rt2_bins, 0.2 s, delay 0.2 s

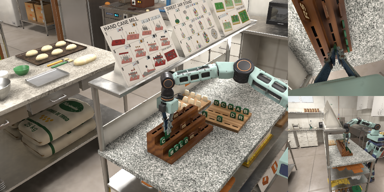R 649 185 145, 0 0 -100, -100 4 0, 8. Base. Camera -120 1228 1046, 58 -66 -48, -76 -65 -4

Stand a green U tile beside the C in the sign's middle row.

0 128 128 127 128 128 128 255 128 128 128
